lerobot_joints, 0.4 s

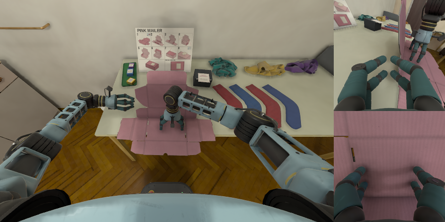R joints 57 15 -77 79 65 -90 -28, 444 -26 798, -12 1 -99, 2 100 0, 100, tips 19 -58 131, 19 58 131, -19 57 131, -19 -59 131. L joints 40 39 -44 51 131 -74 2, 557 201 864, 17 -94 -30, -94 -25 23, 7, tips 19 9 131, 19 -14 131, -19 -12 131, -19 10 131. Torso joints 699. Base. Head 0 54. Camera 122 1 1389, 58 0 -81, 0 -100 0
{"right_j1.pos": 57.3, "right_j2.pos": 15.1, "right_j3.pos": -77.1, "right_j4.pos": 78.9, "right_j5.pos": 64.6, "right_j6.pos": -90.1, "right_j7.pos": -28.3, "right_grip.pos": 89, "right_thumb_x.pos": 19.1, "right_thumb_y.pos": -58.2, "right_thumb_z.pos": 131.3, "right_index_x.pos": 18.6, "right_index_y.pos": 57.8, "right_index_z.pos": 131.1, "right_middle_x.pos": -18.6, "right_middle_y.pos": 57.5, "right_middle_z.pos": 130.9, "right_ring_x.pos": -18.6, "right_ring_y.pos": -58.9, "right_ring_z.pos": 130.6, "left_j1.pos": 39.9, "left_j2.pos": 38.7, "left_j3.pos": -43.6, "left_j4.pos": 51.2, "left_j5.pos": 131.2, "left_j6.pos": -74.1, "left_j7.pos": 2.3, "left_grip.pos": 6, "left_thumb_x.pos": 18.5, "left_thumb_y.pos": 9.5, "left_thumb_z.pos": 131.2, "left_index_x.pos": 18.6, "left_index_y.pos": -13.6, "left_index_z.pos": 131.1, "left_middle_x.pos": -18.6, "left_middle_y.pos": -11.5, "left_middle_z.pos": 130.7, "left_ring_x.pos": -18.6, "left_ring_y.pos": 9.7, "left_ring_z.pos": 131.1, "t1.pos": 699.1, "forward.pos": 0.0, "left.pos": 0.0, "turn_left.pos": 0.0, "pan.pos": -0.1, "tilt.pos": 54.4}

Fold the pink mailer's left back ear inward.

{"right_j1.pos": 56.8, "right_j2.pos": 14.1, "right_j3.pos": -77.4, "right_j4.pos": 76.0, "right_j5.pos": 64.9, "right_j6.pos": -89.6, "right_j7.pos": -29.3, "right_grip.pos": 90, "right_thumb_x.pos": 19.0, "right_thumb_y.pos": -58.3, "right_thumb_z.pos": 131.3, "right_index_x.pos": 18.6, "right_index_y.pos": 58.2, "right_index_z.pos": 130.6, "right_middle_x.pos": -18.6, "right_middle_y.pos": 58.4, "right_middle_z.pos": 131.8, "right_ring_x.pos": -18.6, "right_ring_y.pos": -56.8, "right_ring_z.pos": 132.6, "left_j1.pos": 46.5, "left_j2.pos": 37.0, "left_j3.pos": -49.4, "left_j4.pos": 47.5, "left_j5.pos": 118.2, "left_j6.pos": -72.5, "left_j7.pos": -6.4, "left_grip.pos": 0, "left_thumb_x.pos": 18.5, "left_thumb_y.pos": 4.0, "left_thumb_z.pos": 131.2, "left_index_x.pos": 18.6, "left_index_y.pos": -5.7, "left_index_z.pos": 131.0, "left_middle_x.pos": -18.6, "left_middle_y.pos": -5.0, "left_middle_z.pos": 130.9, "left_ring_x.pos": -18.6, "left_ring_y.pos": 4.7, "left_ring_z.pos": 131.1, "t1.pos": 698.1, "forward.pos": 0.1, "left.pos": 0.0, "turn_left.pos": 0.0, "pan.pos": -0.1, "tilt.pos": 54.4}
